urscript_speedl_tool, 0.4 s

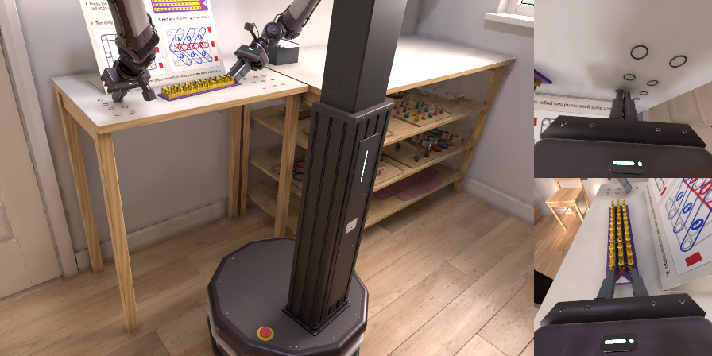R -86 397 1326, -58 58 -58, -71 -1 71, 27. L -392 400 1078, -47 74 47, -70 0 -71, 2. Base. Camera 1216, 3 51 86, 100 -7 0

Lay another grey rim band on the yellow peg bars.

speedl(in_tool([0.000, 0.000, 0.000, 0.00, 0.00, 0.00]), a=5) # right
rq_move(192) # right
speedl(in_tool([-0.039, -0.016, -0.042, 0.00, 0.00, 0.00]), a=5) # left
rq_move(243) # left
set_base([0.000, 0.000, 0.000])
